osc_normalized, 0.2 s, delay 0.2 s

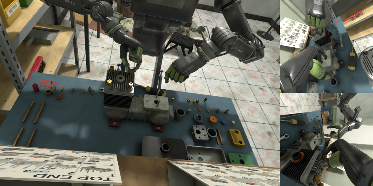R 390 -110 219, 71 14 -69, -13 99 6, 0, tips 10 36 124, 18 56 121, 7 45 62, -10 43 56, -22 42 51. L 370 72 182, 0 0 -100, -31 95 0, 39, tips 15 -10 124, 15 -84 125, 7 -43 74, -10 -40 66, -21 -39 60. Base. Camera 892 -154 662, -66 13 -74, -1 98 18

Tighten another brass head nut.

[0.004, 0.001, -0.001, 0.000, 0.000, 0.000, 0.90, 0.002, -0.007, 0.000, 0.000, 0.000, 0.000, 0.000, 0.000, 0.000, 0.000, 0.000, 0.000, 0.000, 0.000, 0.000, 0.004, 0.001, -0.002, 0.000, 0.000, 0.000, 0.18, 0.000, 0.000, 0.000, 0.000, 0.000, 0.000, 0.000, 0.000, 0.000, 0.000, 0.000, 0.000, 0.000, 0.000, 0.000, 0.000, 0.000, 0.000]
